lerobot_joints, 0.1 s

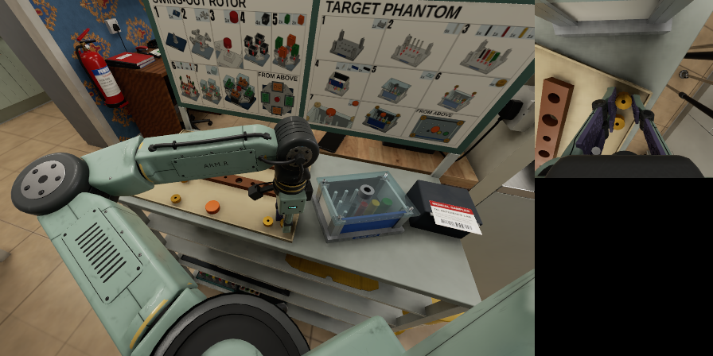R joints -34 98 73 139 -108 -94 0, 465 -181 890, 0 0 -100, -95 30 0, 24. Torso joints 618. Base. Head -23 47. Camera 229 -31 1347, 63 -27 -73, -39 -92 0
{"j1.pos": -34.2, "j2.pos": 98.0, "j3.pos": 73.3, "j4.pos": 139.4, "j5.pos": -108.0, "j6.pos": -94.5, "j7.pos": 0.2, "grip.pos": 20, "t1.pos": 617.6, "forward.pos": 0.0, "left.pos": 0.0, "turn_left.pos": 0.0, "pan.pos": -23.0, "tilt.pos": 47.0}

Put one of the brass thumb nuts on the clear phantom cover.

{"j1.pos": -34.0, "j2.pos": 100.0, "j3.pos": 69.3, "j4.pos": 137.8, "j5.pos": -112.1, "j6.pos": -95.9, "j7.pos": -0.9, "grip.pos": 12, "t1.pos": 618.0, "forward.pos": 0.1, "left.pos": 0.0, "turn_left.pos": 0.0, "pan.pos": -22.9, "tilt.pos": 47.0}
